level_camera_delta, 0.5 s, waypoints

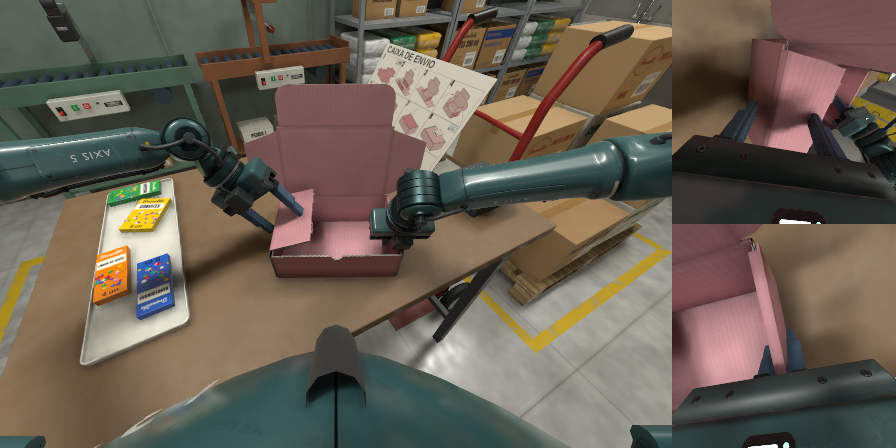R 119 428 369, -1 92 40, 100 0 2, 9. L -107 358 366, 59 81 1, 81 -59 1, 71. Base. Head 0 46. Camera 449, 0 72 70, 100 0 0

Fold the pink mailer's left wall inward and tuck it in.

R501512498503500500491 L497527501499500540472 B500500500
